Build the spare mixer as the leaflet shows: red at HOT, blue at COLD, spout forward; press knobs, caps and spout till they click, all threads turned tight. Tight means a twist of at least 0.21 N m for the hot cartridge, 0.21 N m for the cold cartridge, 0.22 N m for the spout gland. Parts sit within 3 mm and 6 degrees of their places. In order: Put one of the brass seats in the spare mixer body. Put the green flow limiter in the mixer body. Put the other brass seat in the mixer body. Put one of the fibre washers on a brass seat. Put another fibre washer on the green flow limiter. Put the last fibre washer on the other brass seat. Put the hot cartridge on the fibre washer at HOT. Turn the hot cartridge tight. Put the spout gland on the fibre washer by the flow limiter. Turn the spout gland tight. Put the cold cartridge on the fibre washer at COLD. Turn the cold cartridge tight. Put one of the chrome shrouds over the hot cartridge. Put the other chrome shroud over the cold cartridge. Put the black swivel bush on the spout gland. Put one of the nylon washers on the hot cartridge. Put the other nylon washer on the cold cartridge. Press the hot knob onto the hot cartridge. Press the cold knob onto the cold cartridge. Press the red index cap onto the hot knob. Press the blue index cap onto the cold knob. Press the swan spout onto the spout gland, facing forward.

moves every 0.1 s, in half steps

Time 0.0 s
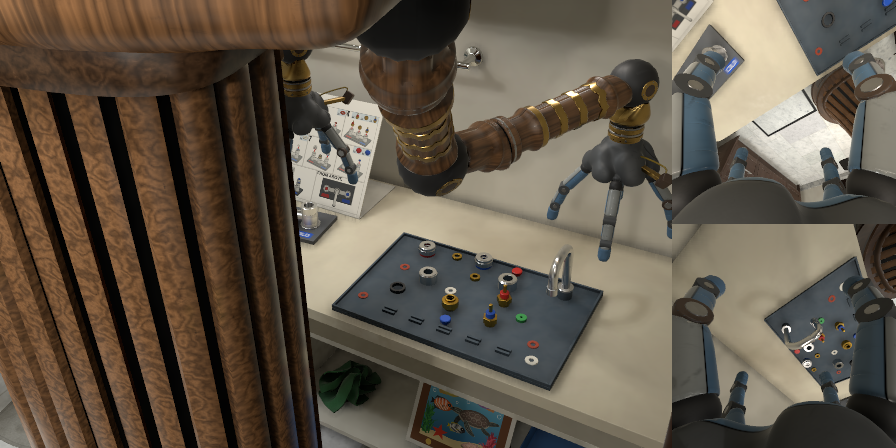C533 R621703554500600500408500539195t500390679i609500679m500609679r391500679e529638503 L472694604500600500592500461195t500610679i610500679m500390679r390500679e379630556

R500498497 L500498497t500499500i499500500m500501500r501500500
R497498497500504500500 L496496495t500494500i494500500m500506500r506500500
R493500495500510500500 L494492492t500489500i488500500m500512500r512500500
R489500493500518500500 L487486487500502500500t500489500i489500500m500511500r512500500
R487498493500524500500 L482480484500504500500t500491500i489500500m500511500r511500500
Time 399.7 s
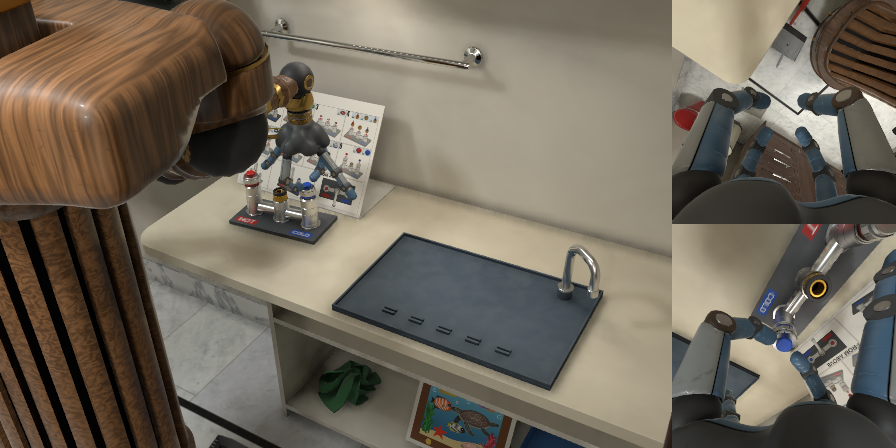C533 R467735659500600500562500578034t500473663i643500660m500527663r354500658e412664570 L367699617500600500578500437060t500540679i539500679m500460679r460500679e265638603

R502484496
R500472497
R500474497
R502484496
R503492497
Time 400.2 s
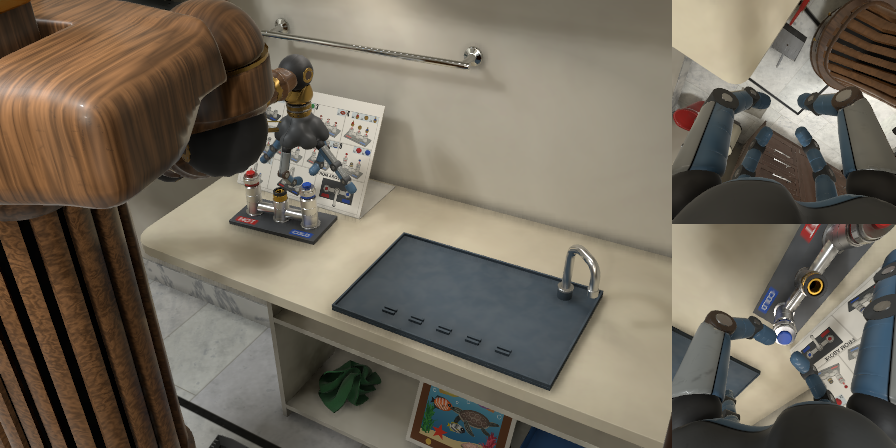C533 R467730659500600501562499578034t500473663i643500660m500527663r354500657e411663570 L367699617500600500578500437060t500540679i539500679m500460679r460500679e265638603

R502494499
hold
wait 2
Rt500497503i503500498m500504503r502500502
Rt500479513i494500504m500521513r510500508
Rt500456518i480500513m500544518r522500515
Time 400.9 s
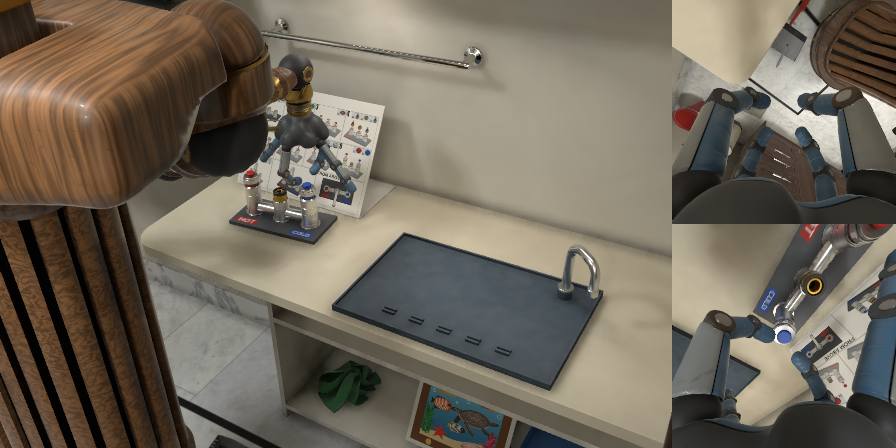C533 R467729659500600500562500578047t500466668i642500661m501533668r357500660e411663570 L367699617500600500578500437060t500540679i539500679m500460679r460500679e265638603

Rt500436513i470500517m499564513r530500518
Rt500445503i474500513m499558503r526500513
Rt500464497i484500507m500539497
Rt500483497m500520497
Rm500508498
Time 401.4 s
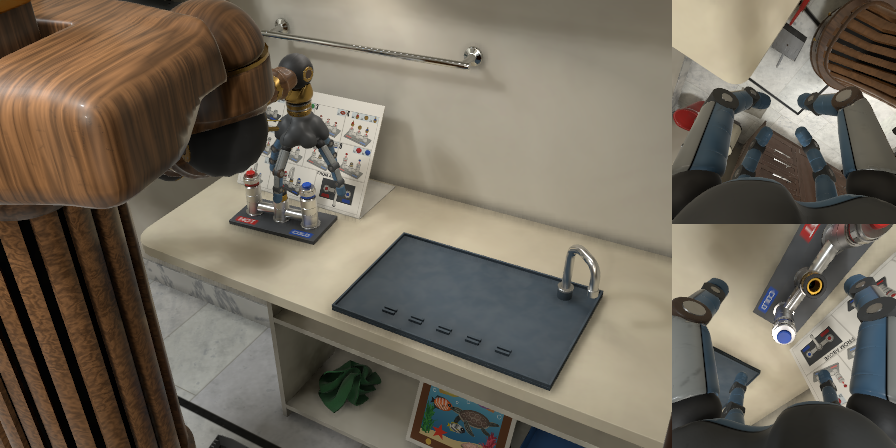C533 R467729659500600500562500578195t500393679i610500678m500607680r390500678e411663570 L367699617500600500578500437060t500540679i539500679m500460679r460500679e265638603

Rt500497499
hold
R507494492500502500500t500511500i493500500m500495500r507500500
R517484486500506500500t500513500i488500500m500489500r512500500
R535480477500510500500t500511500i488500500m500489500r512500500e505492509
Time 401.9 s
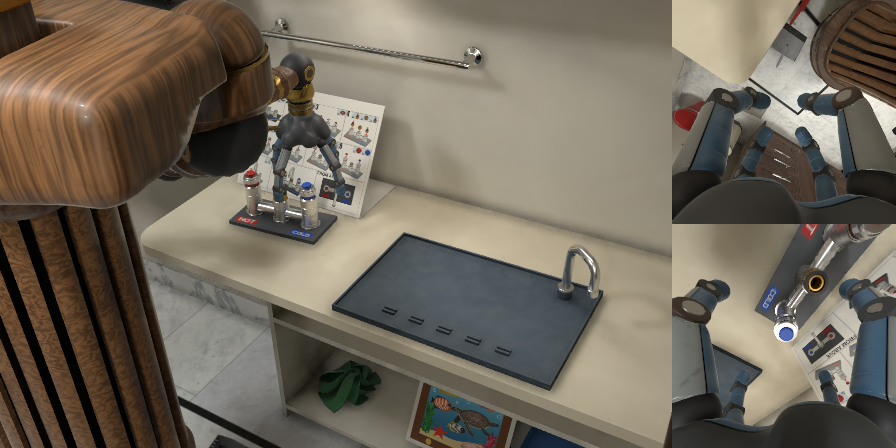C533 R469728658500600500564500577184t500400679i602500679m500603679r397500679e411663570 L367699617500600500578500437060t500540679i539500679m500460679r460500679e265638603

R556484465500516500500t500507500i488500500m500489500r512500500e510496510
R573488454501520502500t500505500i488500500m500489500r512500500e519502508
R585488446501524502500t500504500i488500500m500489500r512500500e525504508
R591488444500526500500t500505500i488500500m500489500r512500500e530504512
R593490443500526500500t500507500i488500500m500489500r512500500e534506514
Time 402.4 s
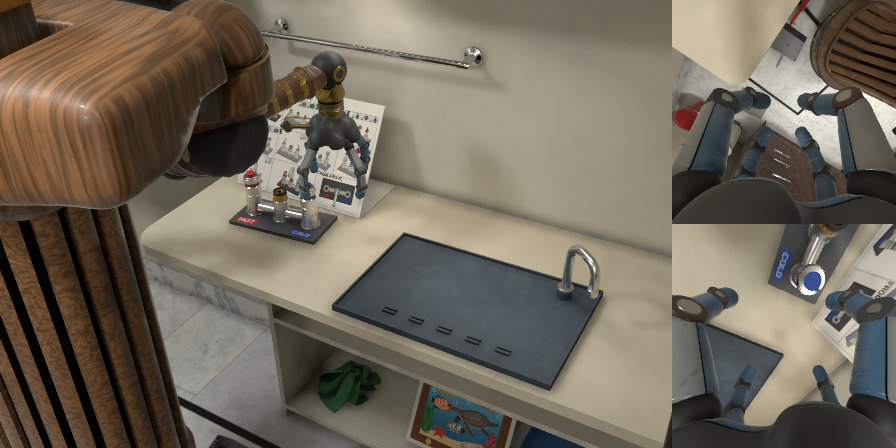C533 R489725646499600501578499563157t500409679i584500679m500586679r416500679e415663572 L367699617500600500578500437060t500540679i539500679m500460679r460500679e265638604

R591490444500524500500t500508500i488500500m500489500r512500500e537504514
R590490443500524500500t500509500i488500500m500489500r512500500e543502514
R590490443500524500500t500509500i488500500m500489500r512500500e545502515
R593492443500526500500t500509500i488500500m500489500r512500500e548498518
R593492443500526500500t500509500i488500500m500488500r512500500e552496520
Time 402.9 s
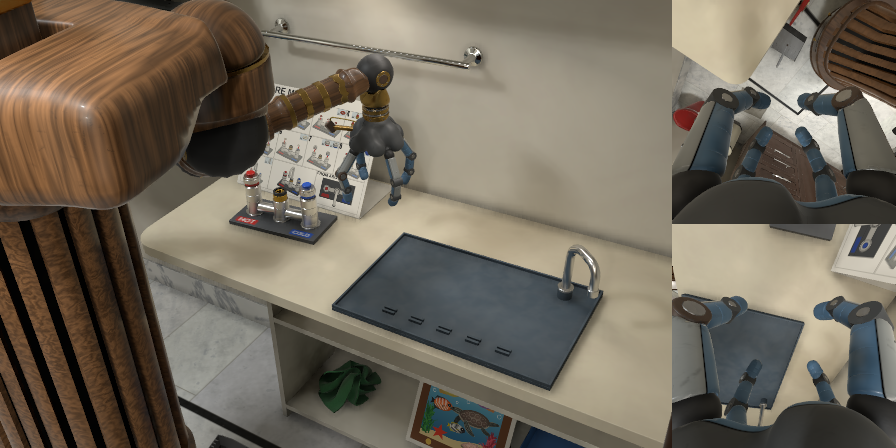C533 R514722631499600502591500543126t500423679i565500679m500569679r435500679e426664576 L367699617500600500578500437060t500540679i539500679m500460679r460500679e265638603

R591490444500524500500t500509500i488500500m500488500r512500500e556496519
R590492443500524500500t500511500i488500500m500488500r512500500e559496516
R590492443500526500500t500512500i488500500m500487500r512500500e562494516
R591490441500526500500t500512500i488500500m500487500r512500500e567492515
R591490441500526500500t500512500i489500500m500487500r511500500e571490515
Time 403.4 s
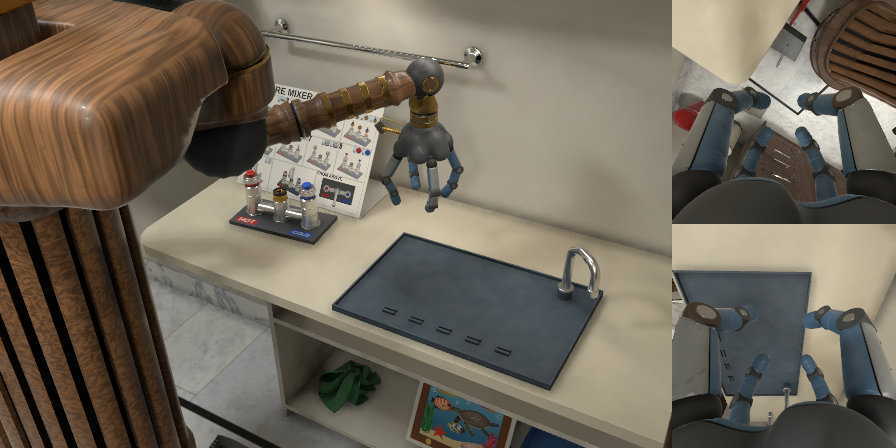C533 R539720616499600503598501520090t500440679i547500679m500550679r453500679e442662580 L367699617500600500578500437060t500540679i539500679m500460679r460500679e265638603

R591492444500524500500t500513500i495500500m500494500r505500500e571488512
R591494444500524500500t500513500i496500500m500494500r504500500e574490509
R591492444503526500500i499500500m500498500r501500500e578488507
R591492441503526500500t500505498i489500497m500487496r511500497e581486504
R591492441500524500500t500502500i499500500m500498500r501500500e582486500
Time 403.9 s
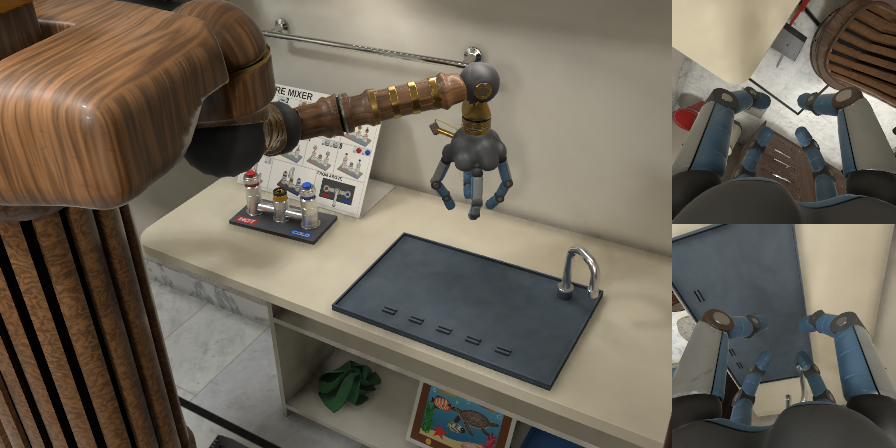C533 R564718601498600504600502495063t500457679i539500678m500539679r461500678e463658583 L367699617500600500578500437060t500540679i539500679m500460679r460500679e265638603

R590492443500524500500t500505499i495500498m500494498r505500498e583486497
R591492444500524500500t500512497i488500495m500488495r512500495e585482493
R591492444502524499500t500500501i502500501m500502501r498500501e586482489
R591492441502526499500t500497502i507500503m500507503r493500503e588482485
R591494441501526502500t500495502m500510503e589482479
